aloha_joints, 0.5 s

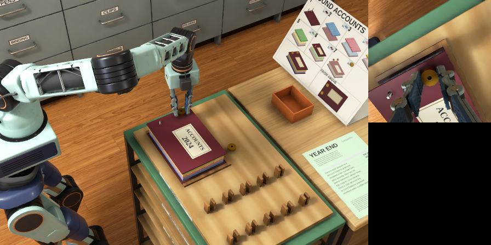R joints 56 64 68 103 114 -65 -39, 512 -84 103, -1 1 -100, 97 -25 -1, 26. Torso joints 396. Base. Camera -63 -1075 1285, 34 58 -74, 86 -51 0
[0.978, 1.109, 1.191, 1.804, 1.990, -1.138, -0.679, 0.19, 0.396, 0.000, 0.000, 0.000]

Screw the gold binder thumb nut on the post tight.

[0.911, 0.994, 1.053, 1.801, 2.124, -1.029, 0.342, 0.00, 0.395, 0.000, 0.000, 0.000]
